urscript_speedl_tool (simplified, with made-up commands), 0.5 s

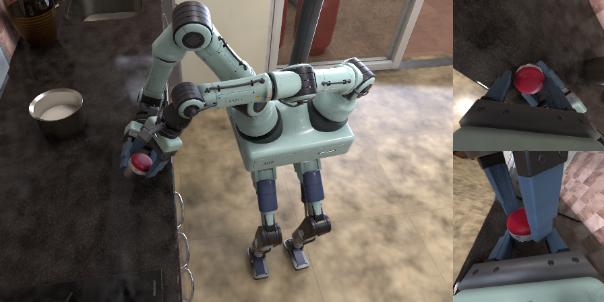R -235 782 681, -7 26 -96, -82 -57 -10, 59. L -211 750 678, -56 82 -9, -58 -31 76, 70. Camera 844, 0 72 69, 100 0 0

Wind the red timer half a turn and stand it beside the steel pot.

right: speedl(in_tool([0.000, 0.000, 0.000, 0.00, 0.00, 0.00]), a=5)
right: rq_move(110)
left: speedl(in_tool([-0.001, 0.001, -0.066, 0.00, 0.00, 0.00]), a=5)
left: rq_move(31)
